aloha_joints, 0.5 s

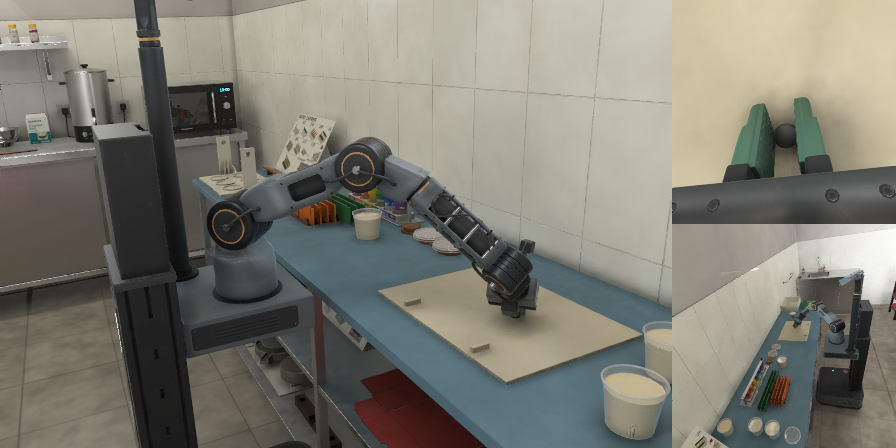R joints 45 59 72 56 59 60, 565 -311 835, 56 45 -70, 64 -77 1, 20. Torso joints 466. Base. Camera -252 -1195 1390, 39 87 -30, 91 -42 -4
[0.780, 1.030, 1.262, 0.985, 1.028, 1.042, 0.21, 0.466, 0.000, 0.000, 0.000]

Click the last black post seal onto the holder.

[0.775, 0.997, 1.285, 0.982, 1.030, 1.054, 0.01, 0.467, 0.000, 0.000, 0.000]
